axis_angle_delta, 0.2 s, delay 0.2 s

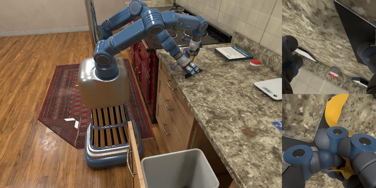R 602 -148 1023, 9 26 -96, 69 68 25, 0, tips 0 5 99, 20 -5 102, -21 -3 104. L 547 -266 961, 60 -37 -71, -1 88 -47, 74, tips 0 48 116, 15 -48 118, -15 -49 118. Camera 46 -1188 1548, 15 78 -61, 98 -20 -1

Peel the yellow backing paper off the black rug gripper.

right position: 0.0 0.0 0.0; thumb: 0.0 0.3 -0.4; index: -0.6 -0.2 -0.2; middle: 0.6 -0.6 -0.6
left position: -0.1 0.0 -1.5; rotation: -0.21 0.98 0.08 0.2; gripper: 7.5; thumb: 0.0 0.1 0.0; index: 0.0 -0.1 0.0; middle: 0.0 0.0 0.0
